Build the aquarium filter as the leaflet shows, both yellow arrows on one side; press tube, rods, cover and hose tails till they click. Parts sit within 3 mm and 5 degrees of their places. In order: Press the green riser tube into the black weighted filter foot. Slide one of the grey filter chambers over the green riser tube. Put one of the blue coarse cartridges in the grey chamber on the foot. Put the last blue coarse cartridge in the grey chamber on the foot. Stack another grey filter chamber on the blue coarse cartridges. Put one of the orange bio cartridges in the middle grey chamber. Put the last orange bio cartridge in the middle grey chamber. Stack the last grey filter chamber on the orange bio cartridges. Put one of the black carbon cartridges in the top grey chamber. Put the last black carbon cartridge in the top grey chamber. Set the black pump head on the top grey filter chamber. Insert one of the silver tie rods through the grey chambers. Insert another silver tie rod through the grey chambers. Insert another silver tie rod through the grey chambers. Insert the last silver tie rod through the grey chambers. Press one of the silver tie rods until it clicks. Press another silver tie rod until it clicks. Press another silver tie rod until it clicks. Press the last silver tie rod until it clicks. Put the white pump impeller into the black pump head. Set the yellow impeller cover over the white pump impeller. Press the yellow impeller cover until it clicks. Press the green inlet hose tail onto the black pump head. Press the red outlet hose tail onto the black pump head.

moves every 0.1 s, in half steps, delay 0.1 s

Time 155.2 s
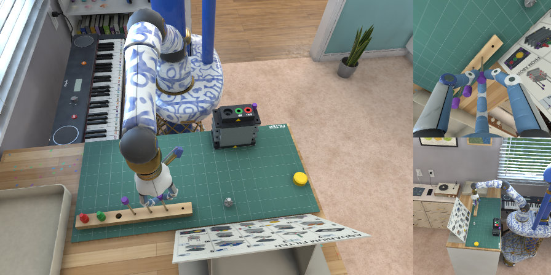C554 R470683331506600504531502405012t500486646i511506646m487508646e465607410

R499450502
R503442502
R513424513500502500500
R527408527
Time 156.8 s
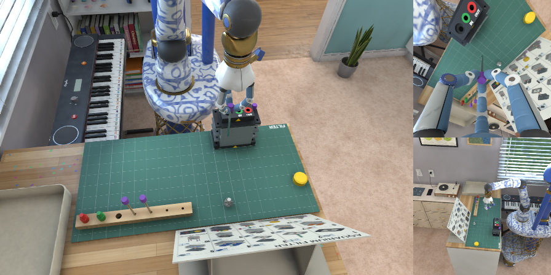C554 R523641380501600501526501403012t500486646i511506646m487507646e481585449

R589494584500502500500
R581502575i484491490m517487489
R559514554
R536526531m516485489
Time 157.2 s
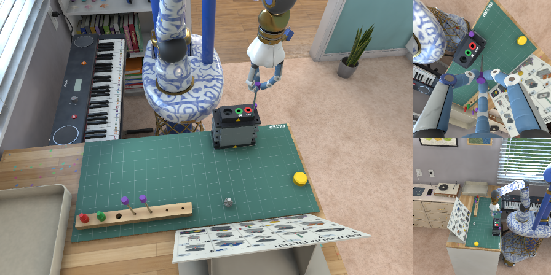C554 R542641397500600501525501403012t500485646i510505645m488510646e484584453

R516524512
R503518502
R500510500i485493491m516485488
R500506500
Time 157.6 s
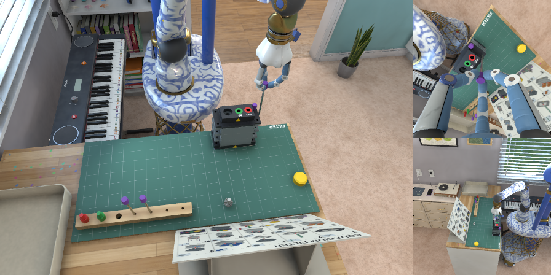C554 R545646400501600501525501403012t500485646i509505645m487509646e484584453

R500502500
hold
Rm515484488
hold
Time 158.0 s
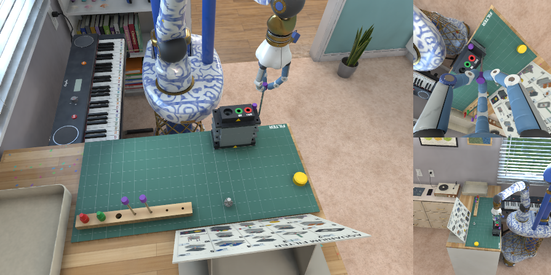C554 R545646400501600501525501403012t500485646i509505645m487509646e484584453

R500502500
R503514500499500504500t500515492i487493492m516484488
R507526498499500507500
R507530498
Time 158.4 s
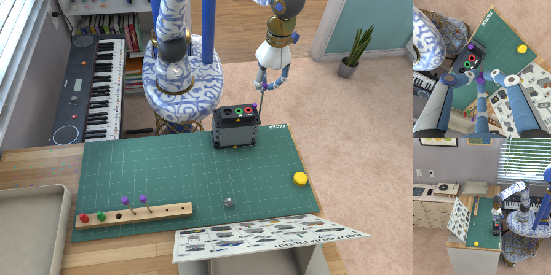C554 R546648400499600501525501403012t500485646i508506645m486508646e485585452

R503526500500500503500
R499514502
Ri488492493
hold
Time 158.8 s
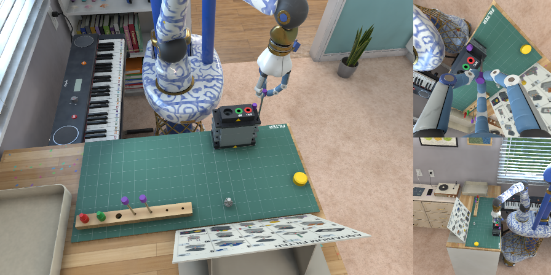C554 R546653399497600501525502403012t500485646i508506645m486508646e486585451

hold
R500520500
R500542500
R500554500i489493493
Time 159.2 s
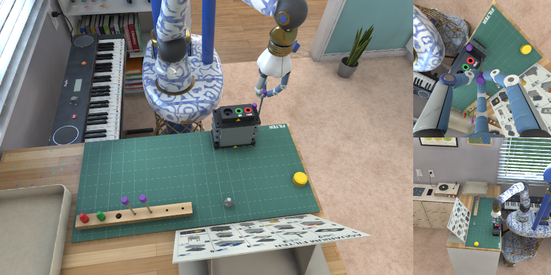C554 R546656399497600501524502403012t500485646i508505645m486507646e486585450

R500558500
R501560498
R501560498
R500554500t499516491i490493494m517484487
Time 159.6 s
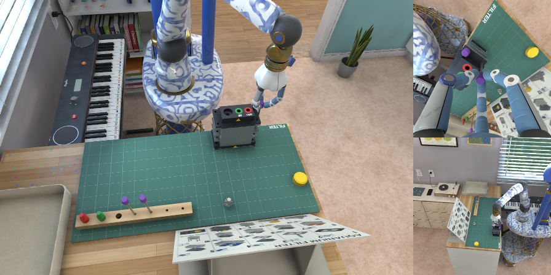C554 R546669399496600502524502403012t500485646i508505645m486507646e487586448

R499546502
R500536500
R500526500498498499500
R498514499
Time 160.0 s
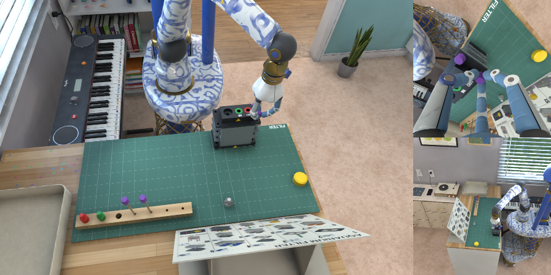C554 R546678399497600501524502403012t500485646i509505645m486507646e488587446

Rt499516491i491493494
hold
hold
Rt500493500i504502500m495503500
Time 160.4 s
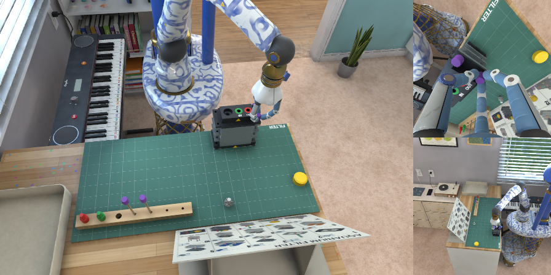C554 R546680399497600501525502403012t500485646i509505645m486507646e488587446

Ri504503500m496502500
Rt500494499m496502499
Rt500497500i504503499m497502500
Rt500500501i505503501m499501501
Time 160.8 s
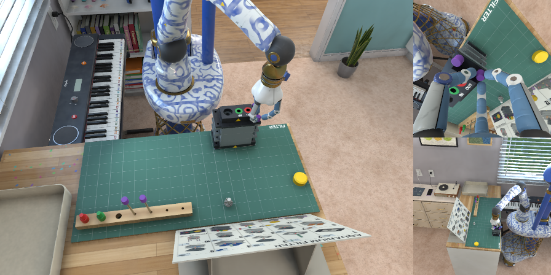C554 R546680399497600501525502403022t500478646i512508645m482509645e488587446

Rt500501501i506503501m500501501
Ri504502502
Rt500501500
hold
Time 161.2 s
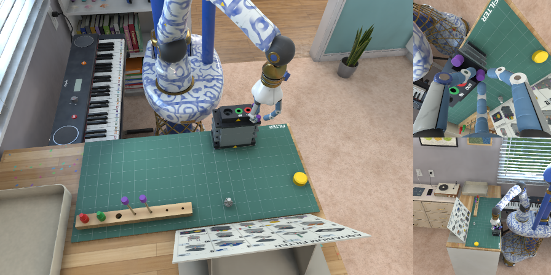C554 R546680399497600501525502403026t500479646i518511647m482510646e488587446

hold
R498476499t500496500i503502500m497502500
R491452495
R467440477500502500500
R444442455
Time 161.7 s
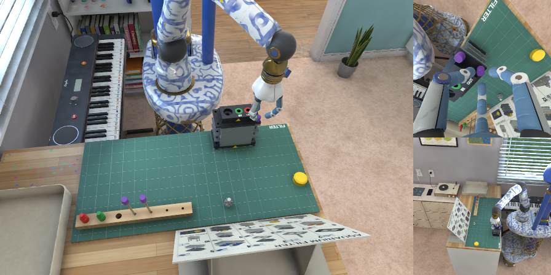C554 R545673398497600501525501403032t500475646i520512647m479512646e486586448

R421458435500504500500i501500500
R406476425500504500500
R400488420500504500500
R398496419500506500500
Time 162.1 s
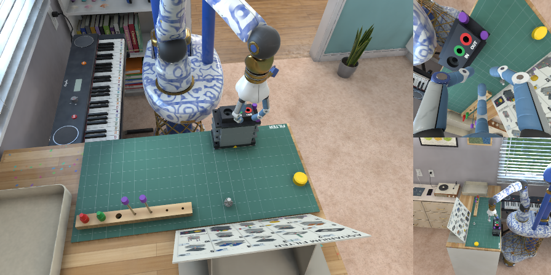C554 R527665384498600501523501403034t500475646i521512647m479512646e481585448

R400502420500506500500
R401504419500506500500
R399506418498506499500
R398506419498506499500
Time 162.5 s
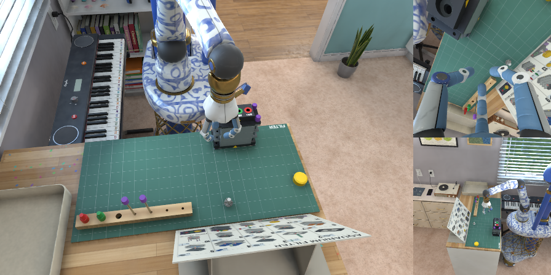C554 R505665366499600501518502402034t500475646i522512647m479512646e477587439

R400506420497506500500e471522446
R401506419497508500500
R400508420
R401512422498506499500
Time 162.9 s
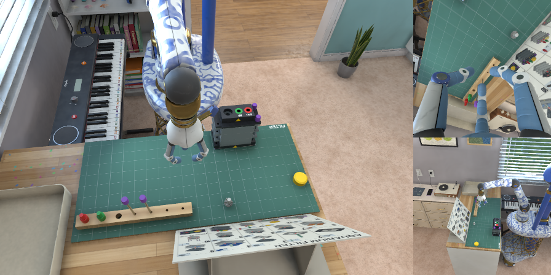C554 R482666349500600501513501401034t500475646i522512647m479512646e471594427

R406520425
R417526431
R442532451499502502500
R468534472
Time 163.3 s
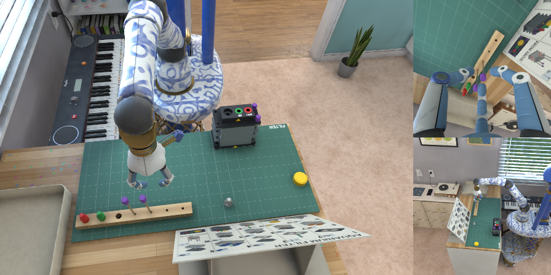C554 R463671334501600501511501401034t500475646i522512647m479512646e464604414

R487526487
R498516496
R501508498
R502504501
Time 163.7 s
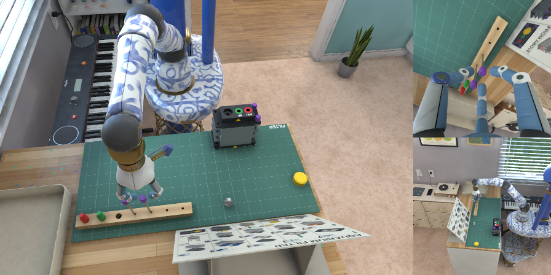C554 R460676331500600500511500401034t500475646i522512647m479512646e464606412

hold
hold
hold
R494514495502500494500
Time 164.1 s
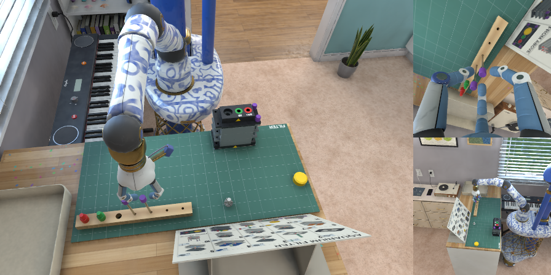C554 R460677331500600500511500401034t500475646i522512647m479512646e464605412

R488526493504500488500
R491528493505500491500
R495520496
R500518500501500498500
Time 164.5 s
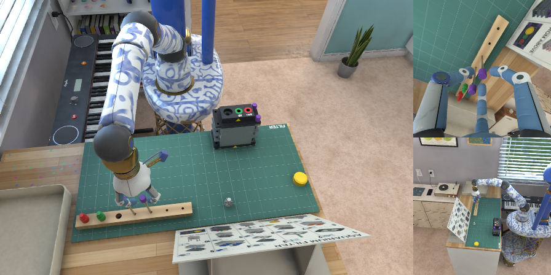C554 R459682330506600503511502401034t500475646i522512647m479512646e461609409

R499516502
hold
hold
hold
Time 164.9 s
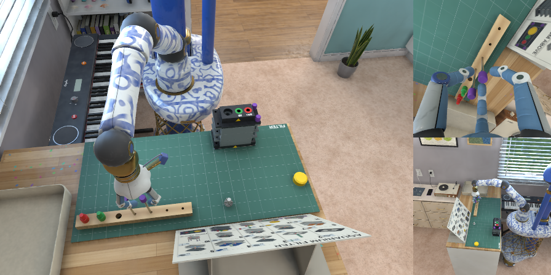C554 R458684330506600503511503401034t500475646i522512647m479512646e461610408

Rt500505500i495497500m504498500
hold
Rt500505500i495497500m504498500
Rt500505500i495497500m504498500
Rt500505500i495497500m504498500
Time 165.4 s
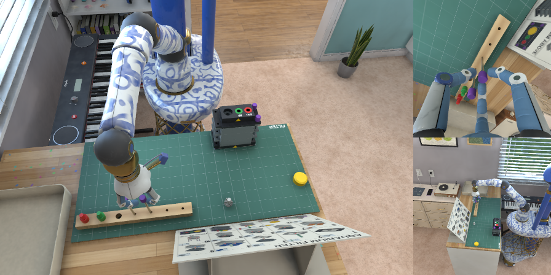C554 R458684330506600503511503401024t500480646i517510647m482510647e461610408

Rt500505500i495497500m504498500
Rt500505500i495497500m504497500
Rt500501500i498499499m501500500
Rt500505497i492495495m508496496
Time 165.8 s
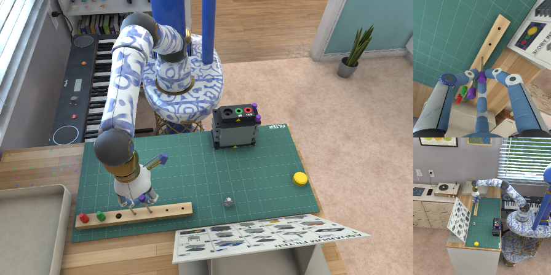C554 R458684330506600503511503401015t500485647i513507648m485508647e461610408

Rt500511494i485491490m515491491
Rt500515492i481489487m519489488
R500500500
R500490500i482490489
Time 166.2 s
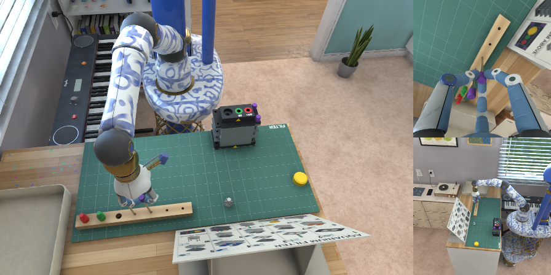C554 R458684330506600503511503401012t500486646i511506646m487508646e461610408

R500470500
R502450501
R502442501
R508428512500504500500
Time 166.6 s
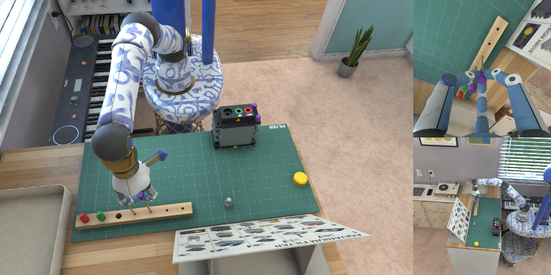C554 R459677330506600503511502401012t500486646i511506646m487508646e461609409

R518408529500508500500
R533402555499516502500
R550412578499528502500
R562430595500536503500
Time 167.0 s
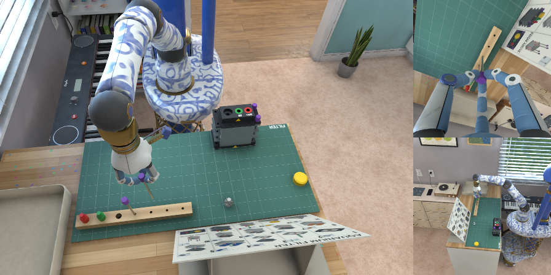C554 R464658338506600501501501400012t500486646i511506646m487508646e465597421

R569446606500540503500
R571460610502542501500
R573470614502544501500
R573474614503544502500
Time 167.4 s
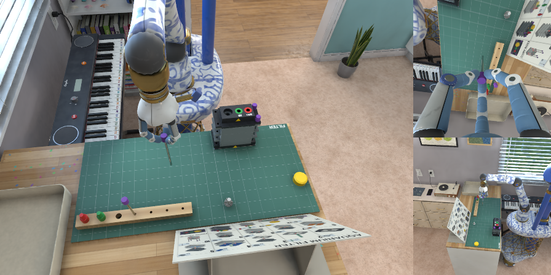C554 R479647361504600499471501404012t500486646i511506646m487508646e472585446

R574476612503544502500
R574478612503542502500i482491489m517488489
R575480615503540502500
R574486612503536502500
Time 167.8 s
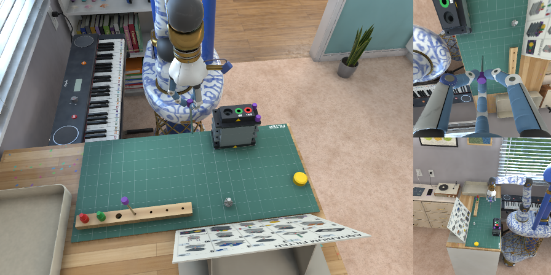C554 R495642385502600499442501418012t500486646i511506646m487508646e474581467

R571494607502528501500
R557508589502516501500
R538522561503508500500
R522528530
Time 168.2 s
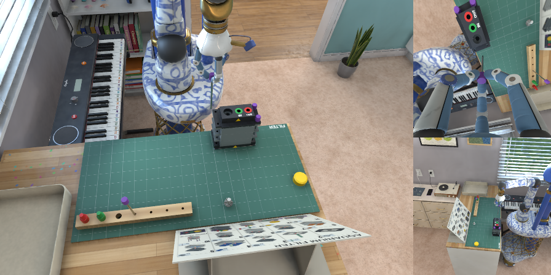C554 R509641406500600499429500429012t500486646i511506646m487507646e473582481

R510522510
R503514502
R500508500
R498504499
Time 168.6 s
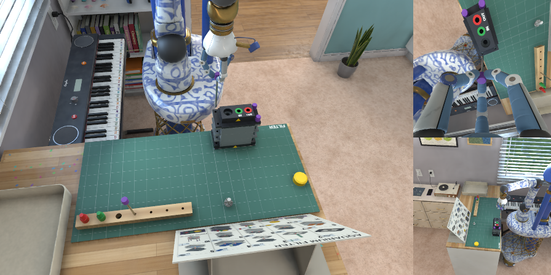C554 R511646409501600500429501430012t500486646i511506646m487507646e473582481

hold
R500500500
hold
hold
R500516497
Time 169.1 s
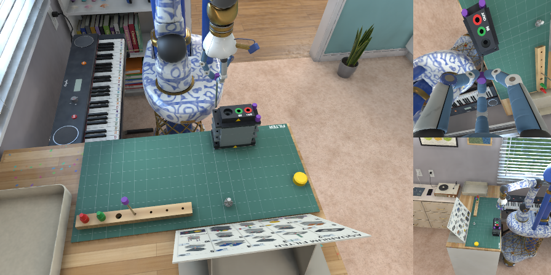C554 R511646409501600501429501430012t500486646i511506646m487507646e473582481

R501532496503500500500
R502534497
R501526498i483491490
R499514502
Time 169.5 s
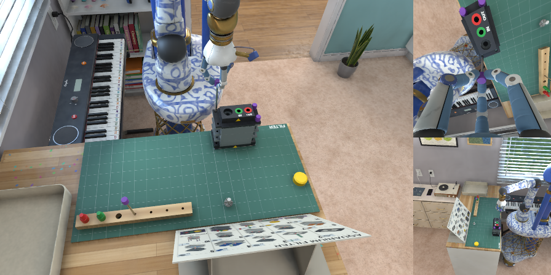C554 R511653408501600502429502430012t500486646i511506646m487507646e474582479

hold
hold
hold
R500520500
R501542498
